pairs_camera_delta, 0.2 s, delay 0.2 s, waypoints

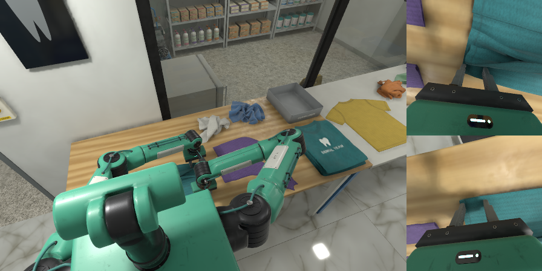R 5 294 1035, 2 68 74, -95 25 -20, 44. L -41 159 1164, 4 68 74, -95 26 -19, 41. Base. Camera 990, -2 -67 -74

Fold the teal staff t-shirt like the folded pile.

R: position x=+0 y=+4 z=+4 rotation rx=+0.1 ry=-0.5 rz=-0.4 grip=-4 | L: position x=+0 y=+4 z=+4 rotation rx=+0.0 ry=-0.4 rz=-0.1 | base forward=+0 left=+0 turn_left=+0.0
